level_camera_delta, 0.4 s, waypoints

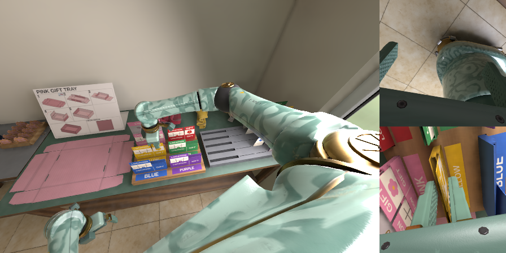R -158 515 348, 0 100 0, 18 0 -98, 16. L -383 698 35, 0 100 0, 85 0 53, 110. Base. Head -32 48. Camera 1434, 0 74 67, 100 0 0

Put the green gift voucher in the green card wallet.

R501484500500500500500 L500500500 B500500500
